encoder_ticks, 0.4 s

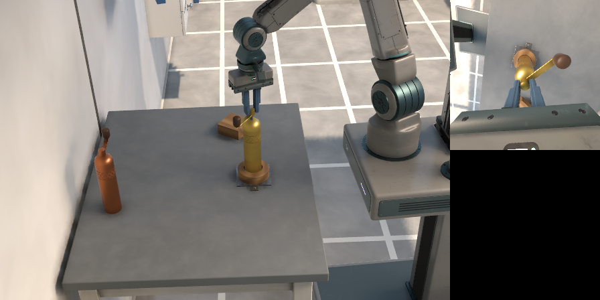R joints 65 18 73 117 -21 59 -89, 457 -20 235, 0 -1 -100, 96 29 0, 17. Torso joints 549. Base. Camera 596 1477 1175, -3 -81 -58, -100 8 -5
2788,2255,2875,3376,1811,2722,1034,17,549,0,0,2048

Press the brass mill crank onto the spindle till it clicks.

2775,2266,2862,3383,1797,2709,1043,0,549,0,0,2048
